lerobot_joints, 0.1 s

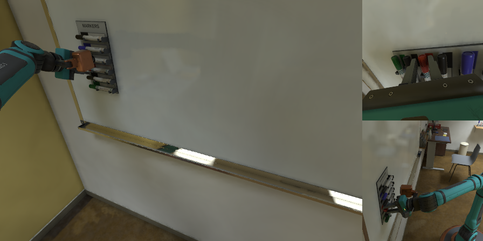R joints -63 -4 91 -57 48 154, 508 563 1223, 87 32 -37, 35 14 93, 26. Camera 221 -278 1432, 63 59 -52, 69 -73 1
{"j1.pos": -62.8, "j2.pos": -3.9, "j3.pos": 91.1, "j4.pos": -57.0, "j5.pos": 48.2, "j6.pos": 154.2, "grip.pos": 23}

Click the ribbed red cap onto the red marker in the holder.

{"j1.pos": -63.6, "j2.pos": -4.7, "j3.pos": 91.3, "j4.pos": -57.1, "j5.pos": 49.2, "j6.pos": 154.2, "grip.pos": 30}
